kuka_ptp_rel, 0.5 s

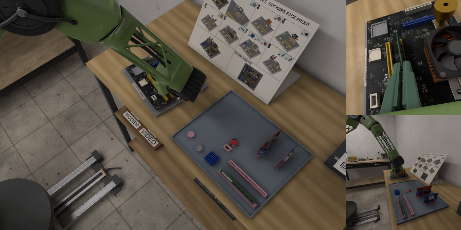R joints 5 66 81 51 64 34, 945 90 42, -19 71 -67, 97 25 -1, 3. Torso joints 806. Base. Camera 840 -574 850, 10 53 -84, 95 -30 -8

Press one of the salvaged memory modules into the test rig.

PTP_REL {A1 0.01, A2 0.25, A3 -0.19, A4 0.12, A5 0.51, A6 -0.01}
GRIP(28.6)
